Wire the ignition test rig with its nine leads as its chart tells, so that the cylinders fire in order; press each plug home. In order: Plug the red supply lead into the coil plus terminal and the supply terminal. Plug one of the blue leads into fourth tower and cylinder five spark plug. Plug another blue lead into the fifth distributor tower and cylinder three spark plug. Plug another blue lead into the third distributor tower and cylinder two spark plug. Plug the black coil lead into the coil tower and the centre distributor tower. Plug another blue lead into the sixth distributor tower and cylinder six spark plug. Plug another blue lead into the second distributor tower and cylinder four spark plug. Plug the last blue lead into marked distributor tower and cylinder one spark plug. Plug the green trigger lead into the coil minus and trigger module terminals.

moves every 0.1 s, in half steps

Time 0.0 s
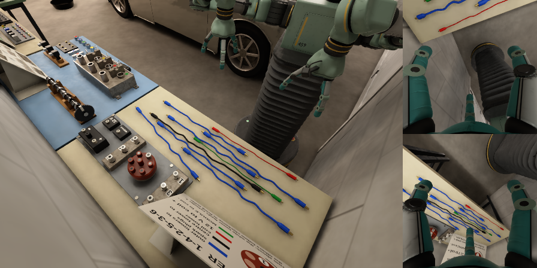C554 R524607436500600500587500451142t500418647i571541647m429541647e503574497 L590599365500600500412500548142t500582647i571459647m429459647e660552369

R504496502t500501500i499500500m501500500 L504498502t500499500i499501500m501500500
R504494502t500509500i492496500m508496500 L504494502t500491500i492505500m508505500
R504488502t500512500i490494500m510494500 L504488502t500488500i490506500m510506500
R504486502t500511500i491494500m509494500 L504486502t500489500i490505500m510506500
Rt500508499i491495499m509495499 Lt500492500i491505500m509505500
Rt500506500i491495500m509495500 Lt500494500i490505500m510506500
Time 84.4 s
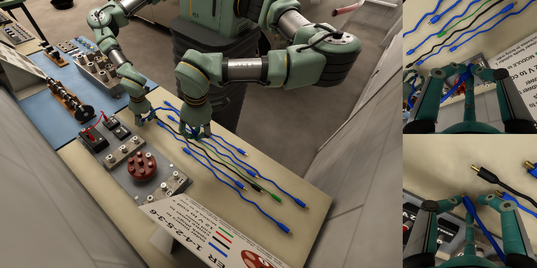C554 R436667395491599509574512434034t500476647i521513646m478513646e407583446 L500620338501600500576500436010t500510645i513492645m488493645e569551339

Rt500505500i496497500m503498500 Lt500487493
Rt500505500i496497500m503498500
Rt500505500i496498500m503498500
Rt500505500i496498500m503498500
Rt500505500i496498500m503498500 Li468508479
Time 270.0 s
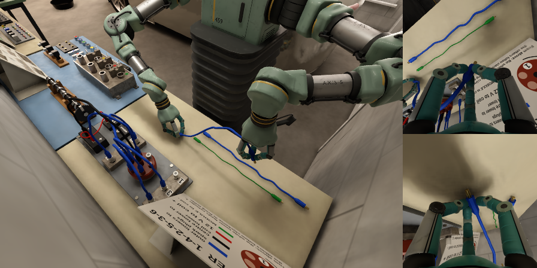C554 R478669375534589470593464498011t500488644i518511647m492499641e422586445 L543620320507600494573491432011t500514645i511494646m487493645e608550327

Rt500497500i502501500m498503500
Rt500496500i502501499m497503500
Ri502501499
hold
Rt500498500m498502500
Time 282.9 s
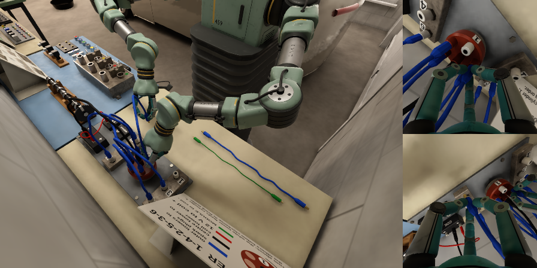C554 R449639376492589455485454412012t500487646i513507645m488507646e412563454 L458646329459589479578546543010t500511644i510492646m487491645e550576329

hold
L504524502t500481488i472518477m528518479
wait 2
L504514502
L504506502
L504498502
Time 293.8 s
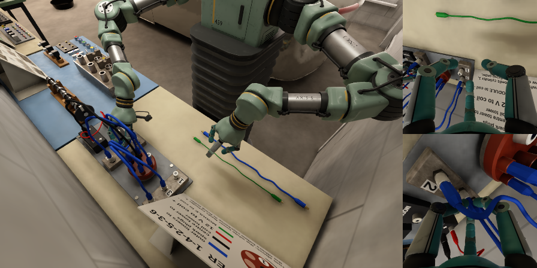C554 R426652352481582446470443423011t500489645i513508645m489509646e418576446 L517635335466594502593534485051t500534646i529483647m471483647e606563326

R503488511t500492502i503501501m495501500 L553504480498510487500
R504470518t500491502i505502501m494502500 L550504481498510487500
R506452532t500491502i505502501m494502500 L552504482497508489500
R506440544t500496501i504501500m496501500 L552504482495508488500
R509442565t500499500m499500500e473456547 L554504483495508488500
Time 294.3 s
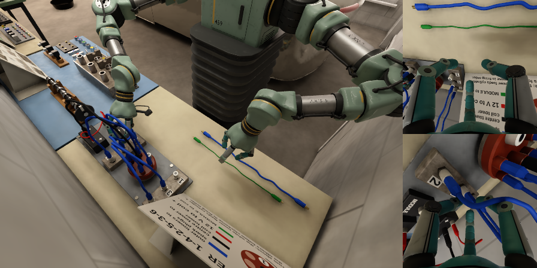C554 R427646356481582446470443423027t500479647i519512647m482511646e415572450 L529637330474597501594526478051t500534646i529483647m471483647e613562328

R514446582t500501500i501498500e472460558 L552504482495510488500
R527456595502498501500 L553504480495510488500
R543466599502496501500t500497500i503499500m498502500 L553504480497508489500
R558478591504492502500i504500500m497502500 L552504482497508489500
R568488576505486503500i502501500 L552504482495508488500
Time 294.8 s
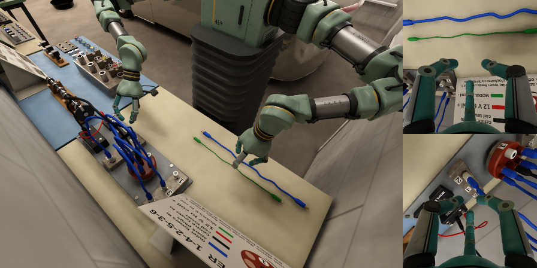C554 R433638374482582446472443422031t500477647i521511647m480512646e410566463 L540638325482598500594518471051t500534646i529483647m471483647e619561331

R571498553509476505500i500501500 L553504480496510487500
R571506533512468506500 L553504480496510487500
R567510515514462507500 L551504480497510489500
R565512505516458508500 L553506480497508489500
R564512499516456508500e514478447 L553506480497508489500
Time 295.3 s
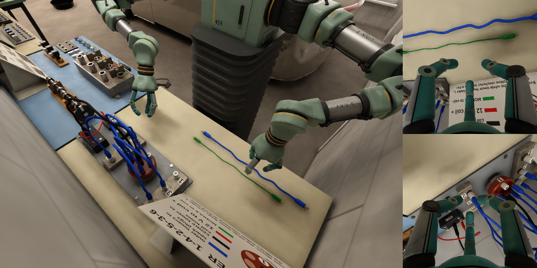C554 R448639381489586450493449414033t500476647i522512647m479512646e411565460 L551640321490599498593509464051t500534646i529483647m471483647e624561334

R564512499516454508500e519480442 L554504483495508488500
R562512498517454511500 L552504482495510488500
R562512498517454511500 L552504482495510488500
R562514498516454508500 L553504480496508487500
R562514498516456508500 L552504482498508487500
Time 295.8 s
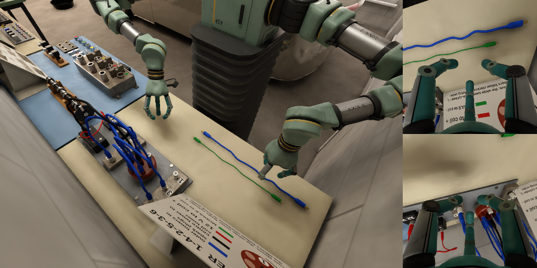C554 R461642380498591459526461412033t500476647i522512647m479512646e415561448 L563641316498600496591500458051t500534646i529483647m471483647e629560336

R562514498516456508500 L552504482497508489500
R563512497515454510500 L552504482497510489500
R564512498518454509500 L552504482495510488500
R564512498518454509500 L552504482495508488500
R564512499518454509500 L552504482495508488500
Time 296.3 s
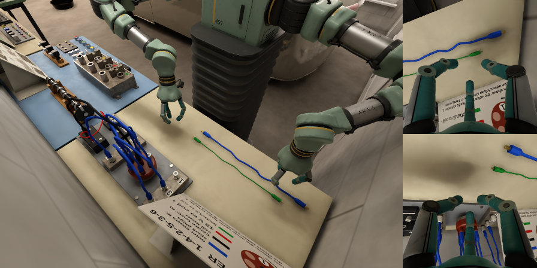C554 R475646379504596471556474422033t500476647i522512647m479512646e422558434 L574643312506600493588491452051t500534646i529483647m471483647e633560339

R564512499516454508500 L552504482497508489500
R562512498515456510500 L552504482497508489500
R563514497515456510500 L550506483497508489500
R564514498515454510500 L549508485497508489500
R564514498516454508500 L547510484496508491500
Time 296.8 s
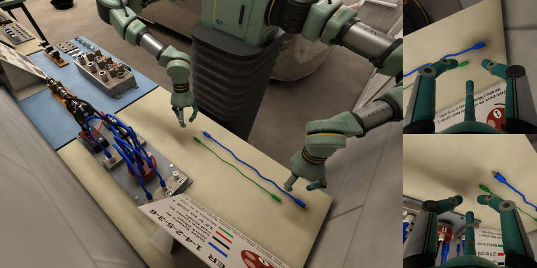C554 R488649378504599484580487442033t500476647i522512647m479512646e433557421 L585645307513599490584484448051t500534646i529483647m471483647e637560342

R564512498516454508500 L546510486496506491500
R564514498516456508500 L544510485497506494500
R566518499516458508500 L540514487498504495500
R566522499514462507500 L538516488497504496500
R568532500511472506500 L535518489497502496500
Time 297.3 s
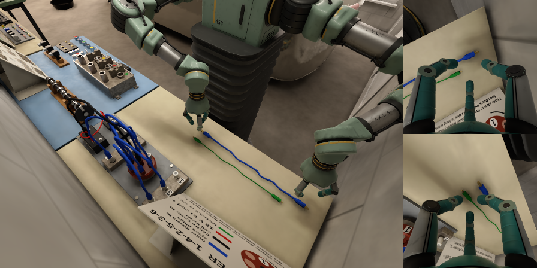C554 R502653378501600496595498470033t500476647i522512647m479512646e448559409 L594648304517598488581479445051t500534646i529483647m471483647e639561344

R566538499506480505500 L532518490497502496500
R549530501 L523512494
R526516502
hold
hold
